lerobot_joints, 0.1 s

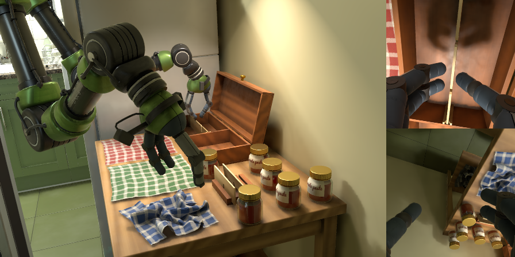R joints 59 15 114 9 -87 -167, 385 -622 234, 23 12 -97, -45 89 0, 72, tips 0 -45 145, 12 44 147, -12 44 147. L joints -9 19 85 -7 -70 -169, 621 142 91, -10 1 -99, 99 3 -10, 12, tips 0 15 145, 12 -14 146, -12 -14 146. Torso joints 676. Base. Camera 267 -1223 522, 22 92 -33, 96 -26 -7
{"right_j1.pos": 58.9, "right_j2.pos": 14.8, "right_j3.pos": 114.0, "right_j4.pos": 8.6, "right_j5.pos": -87.1, "right_j6.pos": -167.4, "right_grip.pos": 57, "right_thumb_x.pos": 0.0, "right_thumb_y.pos": -45.1, "right_thumb_z.pos": 145.3, "right_index_x.pos": 11.5, "right_index_y.pos": 44.5, "right_index_z.pos": 146.7, "right_middle_x.pos": -11.5, "right_middle_y.pos": 44.5, "right_middle_z.pos": 146.7, "left_j1.pos": -9.3, "left_j2.pos": 18.6, "left_j3.pos": 85.4, "left_j4.pos": -6.8, "left_j5.pos": -70.3, "left_j6.pos": -168.9, "left_grip.pos": 10, "left_thumb_x.pos": 0.0, "left_thumb_y.pos": 15.1, "left_thumb_z.pos": 145.3, "left_index_x.pos": 11.5, "left_index_y.pos": -14.1, "left_index_z.pos": 146.1, "left_middle_x.pos": -11.5, "left_middle_y.pos": -14.2, "left_middle_z.pos": 146.3, "t1.pos": 676.3, "forward.pos": 0.0, "left.pos": 0.0, "turn_left.pos": 0.0}

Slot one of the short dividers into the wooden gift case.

{"right_j1.pos": 58.9, "right_j2.pos": 14.8, "right_j3.pos": 114.0, "right_j4.pos": 8.6, "right_j5.pos": -87.1, "right_j6.pos": -167.4, "right_grip.pos": 57, "right_thumb_x.pos": 0.0, "right_thumb_y.pos": -44.7, "right_thumb_z.pos": 145.4, "right_index_x.pos": 11.5, "right_index_y.pos": 45.1, "right_index_z.pos": 146.3, "right_middle_x.pos": -11.5, "right_middle_y.pos": 45.1, "right_middle_z.pos": 146.3, "left_j1.pos": -10.6, "left_j2.pos": 18.7, "left_j3.pos": 85.8, "left_j4.pos": -7.5, "left_j5.pos": -71.0, "left_j6.pos": -167.7, "left_grip.pos": 10, "left_thumb_x.pos": 0.0, "left_thumb_y.pos": 14.8, "left_thumb_z.pos": 145.4, "left_index_x.pos": 11.5, "left_index_y.pos": -14.2, "left_index_z.pos": 146.1, "left_middle_x.pos": -11.5, "left_middle_y.pos": -13.8, "left_middle_z.pos": 147.1, "t1.pos": 676.3, "forward.pos": 0.0, "left.pos": 0.0, "turn_left.pos": 0.0}
